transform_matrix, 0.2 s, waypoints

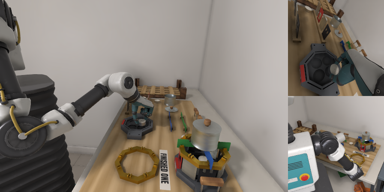R 421 -339 59, 0 -1 -100, 100 -3 0, 20, tips 15 23 124, 15 71 125, 6 45 62, -10 42 56, -22 42 51. Base. Camera 38 -776 391, 63 70 -35, 74 -67 1
matrix: 0.028 1.000 -0.004 0.421 1.000 -0.029 -0.005 -0.339 -0.005 -0.003 -1.000 0.059; gripper: 0.020; thumb: 0.015 0.023 0.124; index: 0.015 0.071 0.125; middle: 0.006 0.045 0.062; ring: -0.010 0.042 0.056; little: -0.022 0.042 0.051
base: 0.000 0.000 0.000

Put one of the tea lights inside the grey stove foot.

matrix: 0.029 1.000 -0.003 0.419 1.000 -0.029 -0.005 -0.338 -0.005 -0.002 -1.000 0.036; gripper: 0.005; thumb: 0.015 0.034 0.122; index: 0.016 0.061 0.123; little: -0.021 0.041 0.052
